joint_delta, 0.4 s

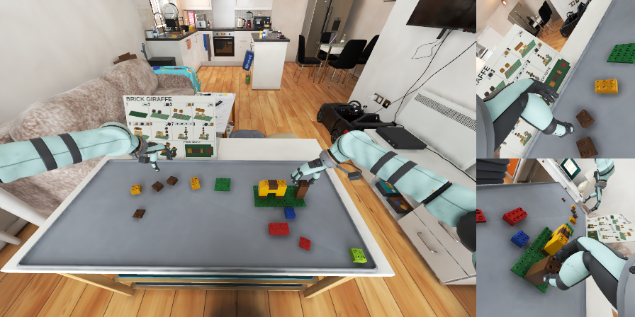R joints 62 61 -47 80 132 -83 -38, 553 -238 84, -1 0 -100, 9 100 -1, 25, tips 11 20 104, 15 57 105, 3 59 105. L joints 86 74 -83 90 95 -45 32, 621 283 124, 0 0 -100, -93 37 0, 55, tips 12 -5 104, 18 -73 106, 3 -74 105. Torso joints 185. Base. Head 0 31. Camera 185 1 553, 73 0 -68, 0 -100 0

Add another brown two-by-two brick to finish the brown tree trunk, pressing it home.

R499497500494500500497485t505533486i501477491m501489496 L501499500499501498500500t500500500i499500500m500500500 B500500500
